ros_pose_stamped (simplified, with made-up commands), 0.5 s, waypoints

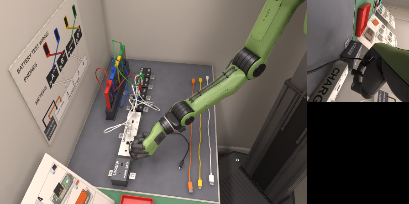R 609 -189 66, 70 -58 -42, 62 78 -5, 1, tips 19 35 106, 18 56 108, 7 45 62, -10 43 56. Base. Camera 775 288 824, -33 -60 -73, -88 48 0
pose: {position: {x: 0.6089, y: -0.1887, z: 0.0661}, orientation: {x: 0.266, y: 0.801, z: -0.195, w: 0.500}}
gripper: {position: 0.0011}
thumb: {thumb_x: 0.0187, thumb_y: 0.0347, thumb_z: 0.1064}
index: {index_x: 0.0185, index_y: 0.0563, index_z: 0.1080}
middle: {middle_x: 0.0067, middle_y: 0.0451, middle_z: 0.0621}
ring: {ring_x: -0.0103, ring_y: 0.0429, ring_z: 0.0558}
base: {forward: 0.0000, left: 0.0000, turn_left: 0.000}

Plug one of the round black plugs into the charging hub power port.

pose: {position: {x: 0.6279, y: -0.2030, z: 0.0611}, orientation: {x: 0.267, y: 0.800, z: -0.199, w: 0.499}}
gripper: {position: 0.0000}
thumb: {thumb_x: 0.0186, thumb_y: 0.0447, thumb_z: 0.1015}
index: {index_x: 0.0205, index_y: 0.0463, index_z: 0.1030}
middle: {middle_x: 0.0067, middle_y: 0.0452, middle_z: 0.0620}
ring: {ring_x: -0.0103, ring_y: 0.0429, ring_z: 0.0559}
